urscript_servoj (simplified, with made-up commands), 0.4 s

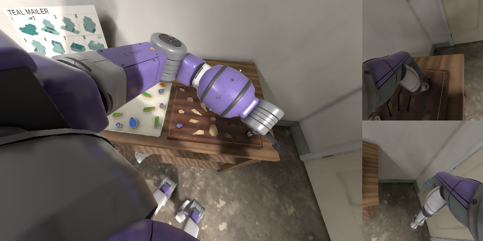R joints 123 93 -70 130 -100 85 -134, 401 -360 341, 0 0 -100, 99 -17 0, 96, tips 15 -12 123, 21 106 124, 4 106 125, -13 107 122. L joints 96 17 -99 104 32 -71 79, 469 -78 59, -1 0 -100, -94 34 1, 8, tips 15 -30 124, 16 -62 126, 6 -45 63, -10 -42 56. Torso joints 434. Base. Head 37 62. Camera 137 39 517, 38 29 -88, 61 -79 0
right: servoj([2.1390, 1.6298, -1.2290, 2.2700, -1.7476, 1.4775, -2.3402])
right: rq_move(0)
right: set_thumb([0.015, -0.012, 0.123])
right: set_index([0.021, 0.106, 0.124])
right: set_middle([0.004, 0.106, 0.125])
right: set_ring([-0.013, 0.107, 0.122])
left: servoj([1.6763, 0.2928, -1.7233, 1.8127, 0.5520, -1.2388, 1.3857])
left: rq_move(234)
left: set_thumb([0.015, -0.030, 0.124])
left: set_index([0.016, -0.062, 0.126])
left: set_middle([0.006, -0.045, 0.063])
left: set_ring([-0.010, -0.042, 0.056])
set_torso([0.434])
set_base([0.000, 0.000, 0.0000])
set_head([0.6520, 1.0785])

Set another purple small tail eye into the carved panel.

right: servoj([2.1388, 1.6300, -1.2293, 2.2696, -1.7474, 1.4765, -2.3405])
left: servoj([1.6646, 0.2810, -1.7265, 1.7913, 0.5402, -1.2349, 1.3869])
left: rq_move(255)
left: set_thumb([0.017, -0.048, 0.118])
left: set_index([0.018, -0.044, 0.119])
left: set_middle([0.006, -0.044, 0.064])
set_head([0.6503, 1.0771])
